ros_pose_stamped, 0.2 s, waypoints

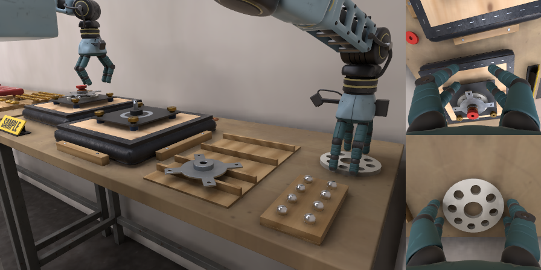R 459 -569 21, 0 0 -100, 100 0 0, 112, tips 18 -66 131, 19 66 131, -19 66 131, -19 -66 131. L 402 224 150, 0 0 -100, -98 21 0, 49, tips 18 33 131, 19 -33 131, -19 -33 131, -19 33 131. Base. Camera -182 -669 255, 76 58 -30, 60 -80 -3
right_pose: {position: {x: 0.4594, y: -0.5688, z: 0.0212}, orientation: {x: -0.706, y: -0.708, z: 0.000, w: 0.001}}
right_gripper: {position: 0.1117}
right_thumb: {thumb_x: 0.0184, thumb_y: -0.0658, thumb_z: 0.1312}
right_index: {index_x: 0.0186, index_y: 0.0663, index_z: 0.1312}
right_middle: {middle_x: -0.0186, middle_y: 0.0658, middle_z: 0.1310}
right_ring: {ring_x: -0.0186, ring_y: -0.0657, ring_z: 0.1309}
left_pose: {position: {x: 0.4024, y: 0.2238, z: 0.1504}, orientation: {x: -0.628, y: 0.778, z: 0.000, w: 0.001}}
left_gripper: {position: 0.0491}
left_thumb: {thumb_x: 0.0184, thumb_y: 0.0327, thumb_z: 0.1313}
left_index: {index_x: 0.0186, index_y: -0.0326, index_z: 0.1312}
left_middle: {middle_x: -0.0186, middle_y: -0.0327, middle_z: 0.1308}
left_ring: {ring_x: -0.0186, ring_y: 0.0326, ring_z: 0.1313}
base: {forward: 0.0000, left: 0.0000, turn_left: 0.000}

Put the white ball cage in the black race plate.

right_pose: {position: {x: 0.4595, y: -0.5687, z: 0.0130}, orientation: {x: -0.706, y: -0.708, z: 0.000, w: -0.001}}
right_thumb: {thumb_x: 0.0184, thumb_y: -0.0662, thumb_z: 0.1315}
right_index: {index_x: 0.0186, index_y: 0.0663, index_z: 0.1305}
right_middle: {middle_x: -0.0186, middle_y: 0.0662, middle_z: 0.1309}
right_ring: {ring_x: -0.0186, ring_y: -0.0661, ring_z: 0.1308}
left_pose: {position: {x: 0.4025, y: 0.2235, z: 0.1507}, orientation: {x: -0.629, y: 0.778, z: 0.003, w: 0.004}}
left_gripper: {position: 0.0492}
left_thumb: {thumb_x: 0.0184, thumb_y: 0.0329, thumb_z: 0.1313}
left_index: {index_x: 0.0186, index_y: -0.0329, index_z: 0.1312}
left_middle: {middle_x: -0.0186, middle_y: -0.0327, middle_z: 0.1316}
left_ring: {ring_x: -0.0186, ring_y: 0.0322, ring_z: 0.1315}
base: {forward: 0.0000, left: -0.0006, turn_left: 0.000}
